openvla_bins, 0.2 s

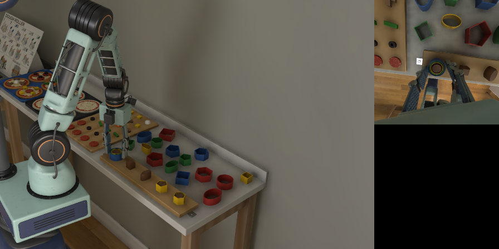R -254 90 1720, -5 87 48, 92 23 -32, 55. Base. Camera 968, 5 -88 -48

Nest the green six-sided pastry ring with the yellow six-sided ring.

132 114 122 128 128 128 102 128 128 128
